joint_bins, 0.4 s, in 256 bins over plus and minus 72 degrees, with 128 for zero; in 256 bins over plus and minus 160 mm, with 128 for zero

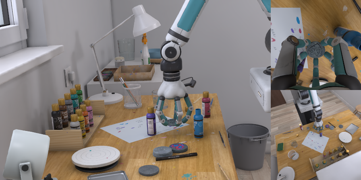R joints -4 19 131 0 30 -74, 448 26 807, 0 0 -100, 21 98 0, 56, tips 0 -37 146, 34 -11 145, 20 28 145, -21 29 145, -34 -11 145. Torso joints 602. Camera 376 1409 1268, 14 -96 -24, -99 -13 -6

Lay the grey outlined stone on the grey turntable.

122 116 117 128 151 149 66 128 128 128 128 128 128 128 128 128 128 128 128 128 128 128 128
